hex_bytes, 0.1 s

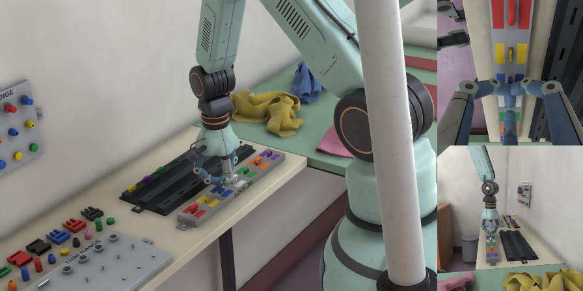R -54 819 1388, 0 100 1, -40 -1 92, 0, tips 0 -5 132, 5 3 132, -5 3 132. Base. Camera 855, -3 46 89, 100 7 0

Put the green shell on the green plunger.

8018017F2800800800DBB800800800800800800800800800800800800
